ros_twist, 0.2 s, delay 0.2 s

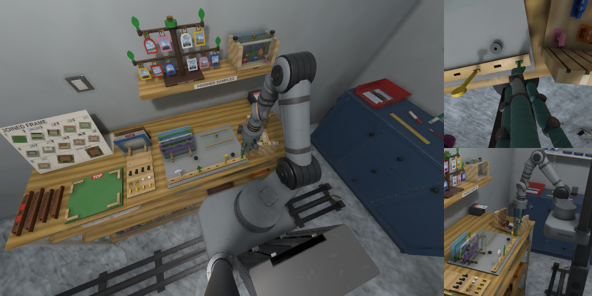R 391 -133 124, 0 11 -99, 50 -86 -9, 28. Camera 6 145 863, 51 -18 -84, -34 -94 0

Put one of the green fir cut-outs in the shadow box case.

twist: {linear: {x: -0.004, y: -0.001, z: -0.101}, angular: {x: 0.00, y: 0.00, z: 0.05}}
gripper: {position: 0.028}
